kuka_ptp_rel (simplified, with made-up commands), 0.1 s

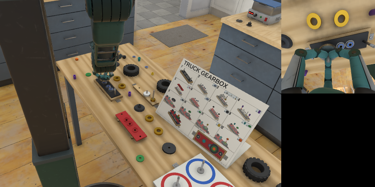R joints -84 28 54 -21 -46 -148, 162 503 56, 1 0 -100, -49 -87 0, 3, tips 0 -10 135, 9 5 136, -8 5 136. Torso joints 811. Base. Camera -57 -584 836, 29 72 -63, 94 -33 5

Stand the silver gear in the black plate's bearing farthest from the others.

PTP_REL {A1 -0.08, A2 0.13, A3 -0.30, A4 -0.13, A5 0.12, A6 0.19}
GRIP(0.1)
